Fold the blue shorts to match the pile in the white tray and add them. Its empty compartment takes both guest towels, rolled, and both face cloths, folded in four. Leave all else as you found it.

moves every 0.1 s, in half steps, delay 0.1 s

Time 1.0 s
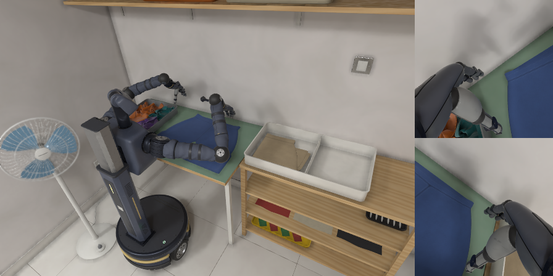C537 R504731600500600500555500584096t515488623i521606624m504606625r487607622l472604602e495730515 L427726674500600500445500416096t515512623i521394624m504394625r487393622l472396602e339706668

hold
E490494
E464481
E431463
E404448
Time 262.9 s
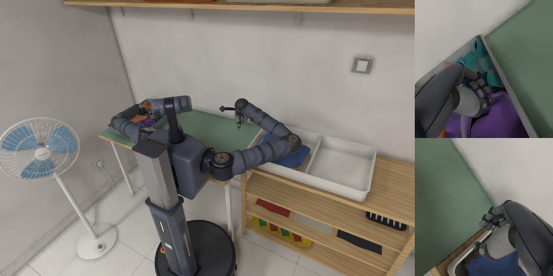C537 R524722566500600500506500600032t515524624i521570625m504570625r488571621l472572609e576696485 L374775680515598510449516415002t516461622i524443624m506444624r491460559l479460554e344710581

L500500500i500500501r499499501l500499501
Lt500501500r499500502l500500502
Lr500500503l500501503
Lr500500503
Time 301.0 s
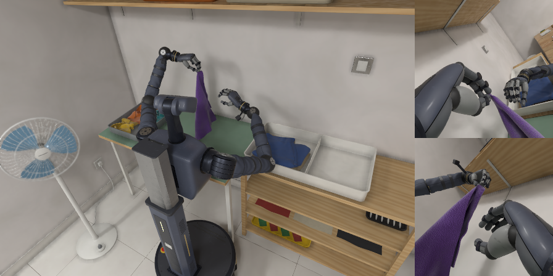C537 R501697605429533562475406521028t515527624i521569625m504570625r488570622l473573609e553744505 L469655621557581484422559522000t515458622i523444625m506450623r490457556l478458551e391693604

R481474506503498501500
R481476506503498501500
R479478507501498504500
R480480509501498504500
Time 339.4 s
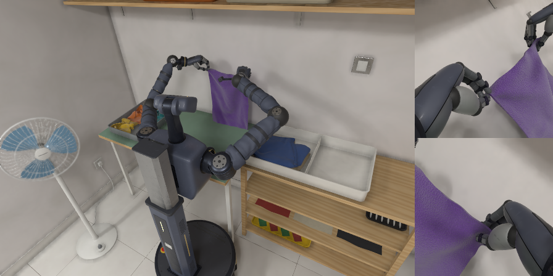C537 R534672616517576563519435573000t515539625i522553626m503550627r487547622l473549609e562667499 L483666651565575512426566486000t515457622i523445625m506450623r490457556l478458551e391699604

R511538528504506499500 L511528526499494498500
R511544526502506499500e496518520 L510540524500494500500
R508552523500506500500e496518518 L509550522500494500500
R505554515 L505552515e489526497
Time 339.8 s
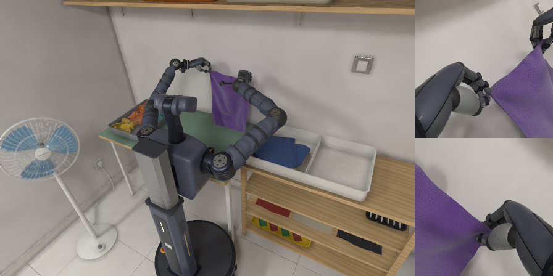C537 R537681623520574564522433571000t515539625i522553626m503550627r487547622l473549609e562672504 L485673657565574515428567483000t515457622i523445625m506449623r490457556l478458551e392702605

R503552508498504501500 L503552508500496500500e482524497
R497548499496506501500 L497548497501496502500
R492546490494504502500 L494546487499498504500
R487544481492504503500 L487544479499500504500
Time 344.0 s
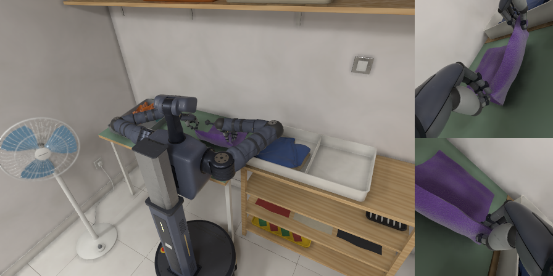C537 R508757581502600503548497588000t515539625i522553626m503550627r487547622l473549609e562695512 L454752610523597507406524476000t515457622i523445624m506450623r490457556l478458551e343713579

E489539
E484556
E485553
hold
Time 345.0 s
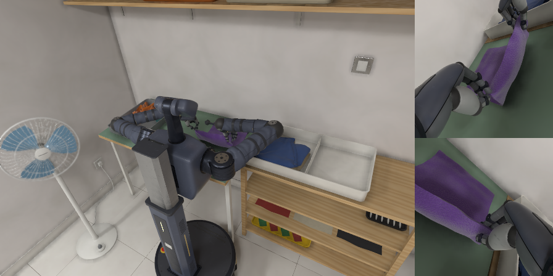C537 R508757581502600503548497588000t515539625i522553626m503550627r487547622l473549609e562695512 L454752610523597507406524476000t515457622i523445624m506450623r490457556l478458551e343713579

B498500500
B490500500
B477500500
B464500501
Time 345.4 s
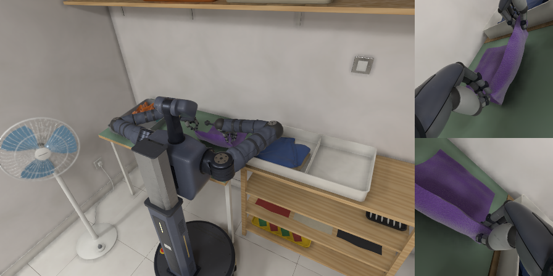C537 R506758578501600503548497588000t515539625i522553626m503550627r487547622l473549609e559695508 L452753607523597506406524476000t515457622i523445624m506450623r490457556l478458551e341713576

B454500501
B446500501
B440500501
L499500498 B436500501
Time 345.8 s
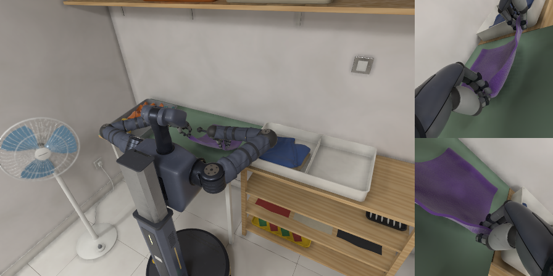C537 R493757558502600503548497588000t515539625i522553626m503550627r487547622l473549609e547695490 L439752588523597507406524475000t515457622i523445624m506450623r490457556l478458551e329713556

B436500501
B438500501
B443500501
B450500501
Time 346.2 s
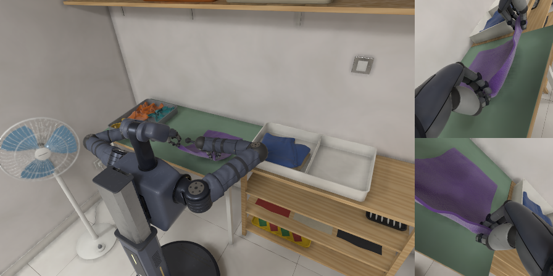C537 R480757538502600503548496588000t515539625i522553626m503550627r487547622l473549609e536695473 L425752567523597507406524475000t515457622i523445624m506450623r490457556l478458551e317713539

B460500501
B471500500
B484500500
hold
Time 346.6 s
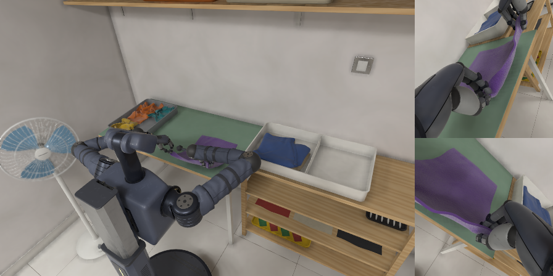C537 R471757524502600503547496588000t515539625i522553626m503550627r487547622l473549609e526695458 L417752554524597507406525475000t515457622i523445624m506450623r490457556l478458551e307713523

hold
hold
hold
R499498496
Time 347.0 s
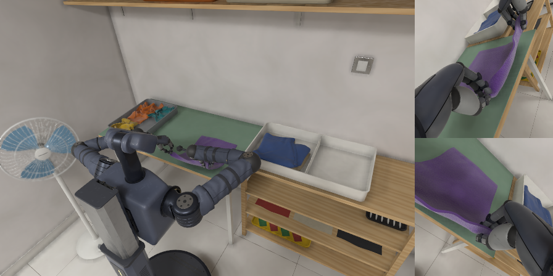C537 R471757525502600503547497588000t515539625i522553626m503550627r487547622l473549609e526695457 L417752554523597507406524475000t515457622i523445624m506450623r490457556l478458551e306713522

hold
hold
hold
hold
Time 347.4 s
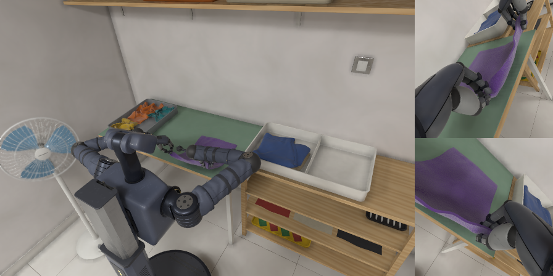C537 R471757524502600503547497588000t515539625i522553626m503550627r487547622l473549609e526695457 L417752554523597507406524475000t515457622i523445624m506450623r490457556l478458551e307713522

R496506495 L494508491
R494514491 L491520484
R490524487 L487530479
R487528484498502501500 L484536476499498503500
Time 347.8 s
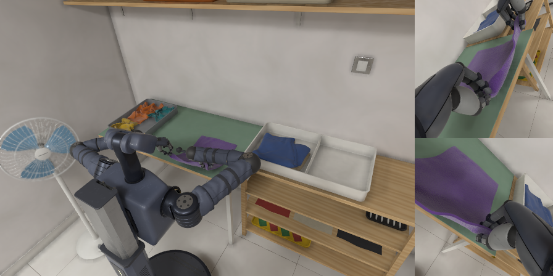C537 R471759523502600503547496588000t515539625i522553626m503550627r487547622l473549609e526696457 L416755552523597507406524475000t515457622i523445624m506450623r490457556l478458551e305712521

R488528486 L484536476
R490526487 L485534478
R492524486498500501500 L488530481
R493520488 L491526484499500503500
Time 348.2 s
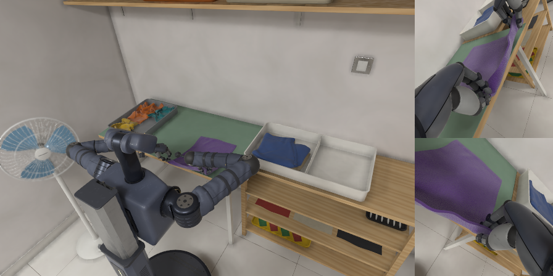C537 R468766520501600502548498588000t515539625i522553626m503550627r487547622l473549609e525701458 L412763546522597507406523474000t515457622i523445624m506450623r490457556l478458551e302710518

R492520490498502501500 L492524486
R493518492 L493520488
R495514493 L494516490
R498510494498502501500e497500503 L497512493499498503500
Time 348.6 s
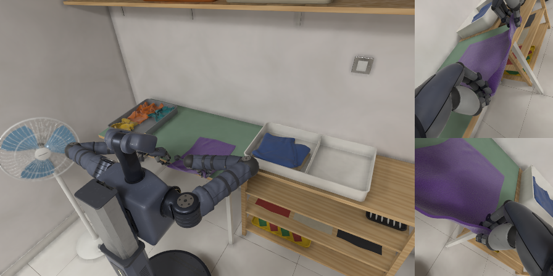C537 R467769518501600501549499587000t515539625i522553626m503550627r487547622l473549609e524703459 L410767544521598506406522474000t515457622i523445625m506450623r490457556l478458551e302709517

R499508496 L498510494
R499506498499502503500 L499508496
R499504498495500504500 L499502498499498503500
R500500500491500506500 L503498501498498505500
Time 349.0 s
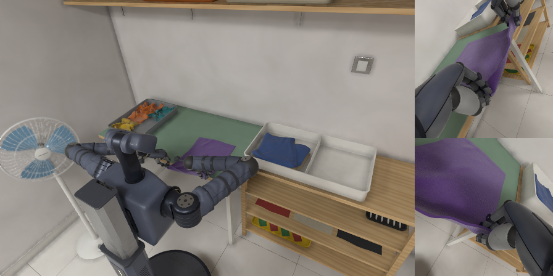C537 R466771517500600500550500587000t515539625i522553626m503550627r487547622l473549609e524703459 L410770543520598506406521473000t515457622i523445625m506450623r490457556l478458551e302710517

R504496505488502507500 L505492507497498510500
R507496506486502508500 L507488512497498510500
R507494508484500509500 L510486515497498510500
R506494509484500509500 L513486516497498510500
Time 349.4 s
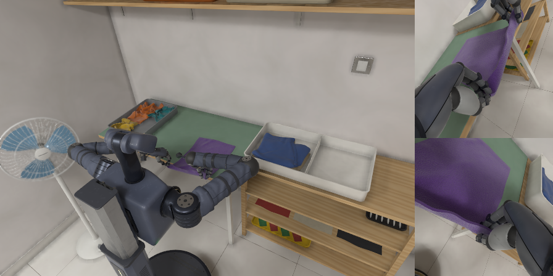C537 R467770518493599489550513585000t515539625i522553626m503550627r487547622l473549609e524703459 L411767545513599504405513471000t515457622i523445624m506450623r490457556l478458551e305713520

R506496509484502509500 L513488516497498510500
R506498509484502509500 L512492519497498510500
R508500510487502510500 L515496520497498510500
R509500511487500510500e499496503 L515498520497498510500
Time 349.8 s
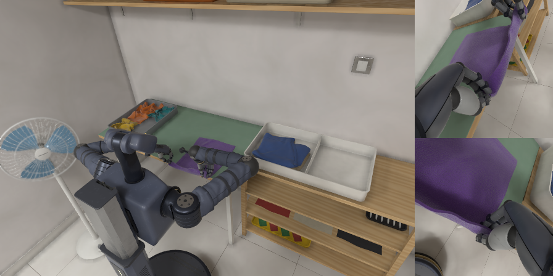C537 R468770520486597478550526583000t515539625i522553626m503550627r487547622l473549609e524703459 L414766549506600502405506469000t515457622i523445624m506450623r490457556l478458551e310718525

R509502511486500508500 L515502522497498510500
R508504514486500508500 L516504524497498510500
R508506514486502508500 L519506525497498510500
R510506513486502508500 L519508525497498510500
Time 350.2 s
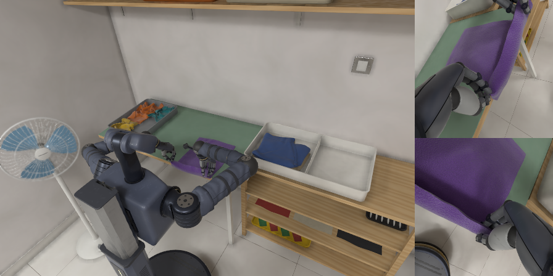C537 R470770522480592467548538579000t515539625i522553626m503550626r487547622l473549609e523703460 L417767554498600499405498468000t515457622i523445624m506450623r490457556l478458551e317723529

R510508513487502510500 L519508525497498510500
R510508515487500510500 L517510526497498510500
R510508513486500508500 L517510526497498508500
R509508511488500507500 L516510524497498508500
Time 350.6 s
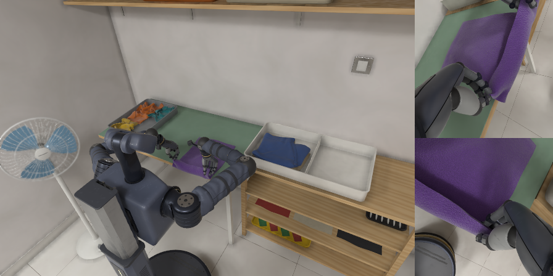C537 R471772525475588459546548575000t515539625i522553626m503550626r487547622l473549609e522705462 L420768559492600497406492467000t515457622i523445624m506449623r490457556l478458551e323726533

R506508510488500507500 L515512520499498507500
R506508510488500507500 L514514518499498507500
R506510510490502506500 L512516519499498507500
R506512510490502506500 L513518521499498507500
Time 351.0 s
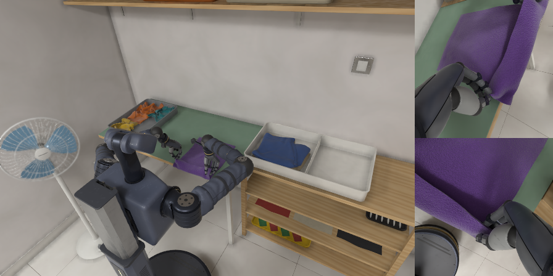C537 R473773527470582451543557569000t515539625i522553626m503550626r487547622l473549609e519708464 L423771563487599495407486465000t515457622i523445624m506449623r490457556l478458551e330728536

R506514510488500507500 L512520519499498507500
R506514509488500507500 L513520516499500507500
R503512507491500506500 L509518511498500505500
R504508505495500504500 L506512509
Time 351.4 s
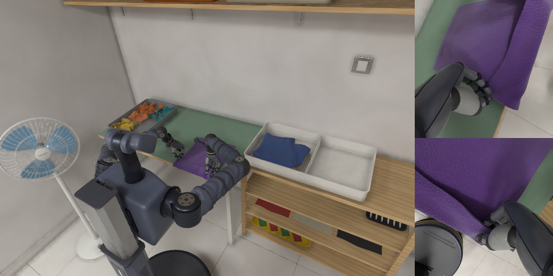C537 R474776529465576445540565564000t515539625i522553626m503550626r487547622l473549609e516711467 L426776567482598493408480465000t515457622i523445624m506449623r490457556l478458551e336730538

L501506504
hold
hold
L500500500
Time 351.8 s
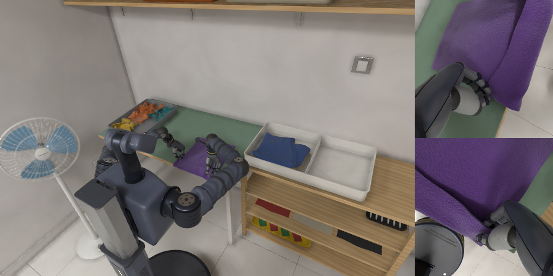C537 R474777529464574444540567563000t515539625i522553626m503550626r487547622l473549609e515712468 L426777568481598493409480465000t515457622i523445624m506449623r490457556l478458551e338731538

R500500500
Lt501499500i500501500m500498501r500501502l500501501
Lt500507502i501495501m501491502r500501504l501501503
Lt500513502i501491501m501487502r500501506l501503506
Lt500514502i500490501m500488501r500501505l501502507
Lt500508501i500491501r500500502
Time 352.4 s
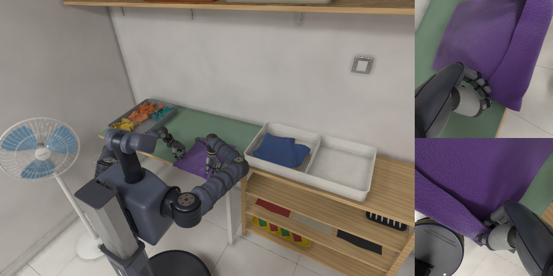C537 R474777529464574444540567563000t515539625i522553626m503550626r487547622l473549609e515712467 L426777568481598493409480465011t515466624i524440625m507440625r490459561l479461555e338731538

Li500493500r500500502
Li501494501r500500502l500500501
hold
Lr500500502
hold
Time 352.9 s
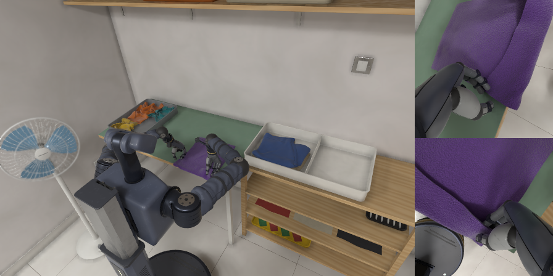C537 R474777529464575444540567563000t515539625i522553626m503550626r487547622l473549609e515712468 L426777568481598493409480465021t515471624i524435625m506435625r490459565l479461559e338731538

Lr500501501
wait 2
L496492501500498500500t500509500i500486501m500491501
L490480502502496495500t500511500i500482500m500489500
L485470500504494490500t500510500i500482499
L481464497506490487500i500495499
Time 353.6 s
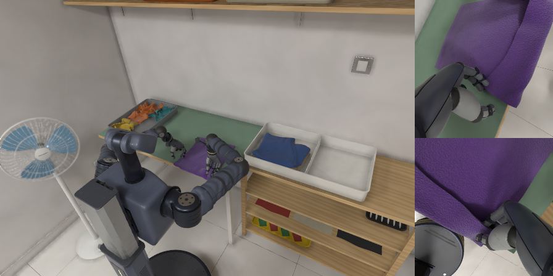C537 R474777529464574444540567563000t515539625i522553626m503550626r487547622l473549609e515712467 L425774568484598494409483463041t515479625i524421626m506426625r490460566l479461559e336730538

L485462489505486481500i500504500
L489464483505484474500i500507501
L491466478506484472500
L491468473506482472500
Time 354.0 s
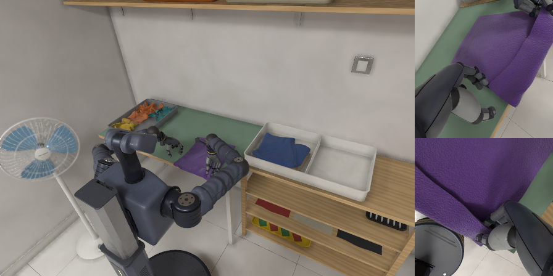C537 R474777529464574444540567563000t515539625i522553626m503550626r487547622l473549609e515712467 L422766566500600497412499453044t515483624i524422626m506424625r490460566l479461559e326727534

L491474471506482472500
L493482471508482473500
L493492471511484474500
L494502468514484475500
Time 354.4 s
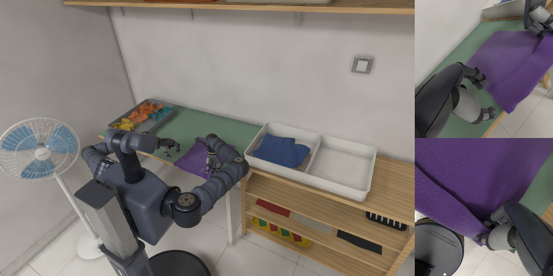C537 R474777529464574444540567563000t515539625i522553626m503550626r487547622l473549609e515712467 L421761559523597506422522442044t515483624i524424626m506424625r490460566l479461559e312723525

L495506465516484474500
L496508463516486476500
L498510462516486476500e479506474
L500514461518484475500
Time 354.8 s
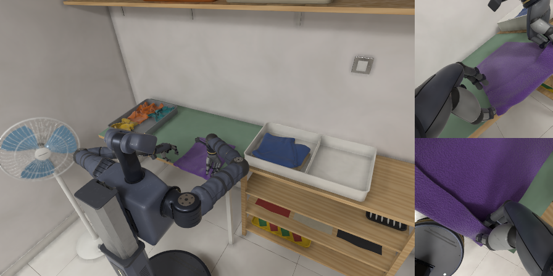C537 R474777529464574444540567563000t515539625i522553626m503550626r487547622l473549609e515712467 L421762552539590520435542437044t515483624i524424626m506424625r490460566l479461559e306722519

L500516463518484475500
L499516466518484475500
L501516470518486475500
L503518471518486475500
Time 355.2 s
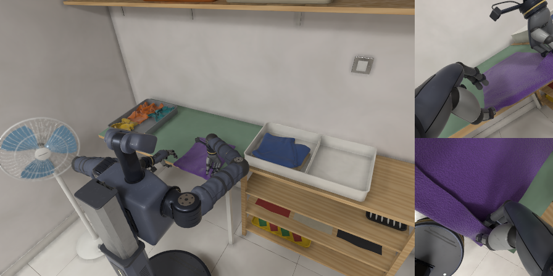C537 R474777529464574444540567563000t515539625i522553626m503550626r487547622l473549609e515712467 L421765545551578536451561438044t515483624i524424626m506424625r490460566l479461559e304733511

L504522477521488477500e506574446
L505526481525492477500e507568443
L504536483529496480500
L504544483527498482500
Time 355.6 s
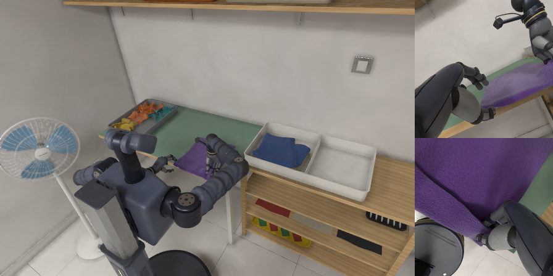C537 R474777529464574444540567563000t515539625i522553626m503550626r487547622l473549609e515712467 L422771541560560552467578447044t515483624i524424626m506424625r490460566l479461559e305748498

L504542488528500484500
L506534493526500485500
L512524508518502491500
L518514523509502494500
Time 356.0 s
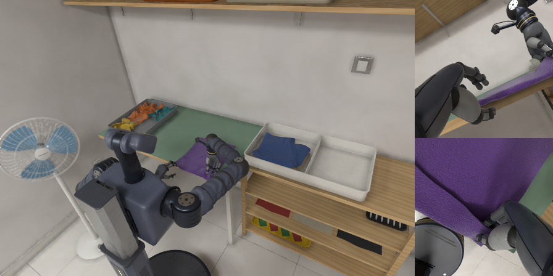C537 R474777529464575444540567563000t515539625i522553626m503550626r487547622l473549609e515712467 L423777540565545561476589461044t515483624i524424626m506424625r490460566l479461559e308756491

L520506529505500496500
L516502524
L510500513
hold
